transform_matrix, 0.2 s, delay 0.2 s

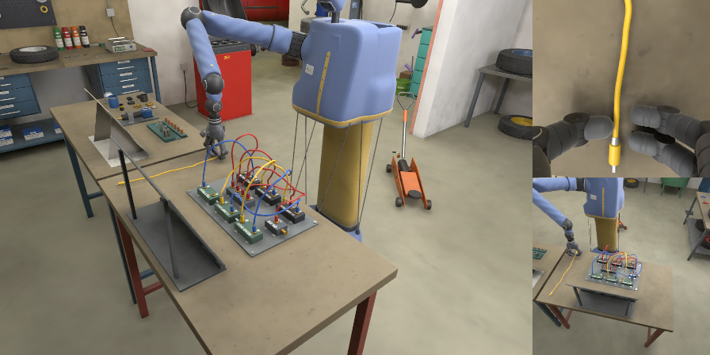R 680 -113 4, 0 1 -100, 7 -100 -1, 16, tips 0 -20 159, 15 18 160, -15 19 160. Base. Camera 1444 1295 830, -52 -69 -51, -80 60 1
matrix: 0.998 0.069 0.004 0.680 0.069 -0.998 0.006 -0.113 0.004 -0.006 -1.000 0.004; gripper: 0.016; thumb: 0.000 -0.020 0.159; index: 0.015 0.018 0.160; middle: -0.015 0.019 0.160
base: 0.000 0.000 0.000

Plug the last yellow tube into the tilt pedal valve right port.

matrix: 0.998 0.069 0.006 0.679 0.069 -0.998 0.007 -0.113 0.007 -0.007 -1.000 0.000; gripper: 0.011; thumb: 0.000 -0.015 0.159; index: 0.015 0.014 0.161; middle: -0.015 0.014 0.160
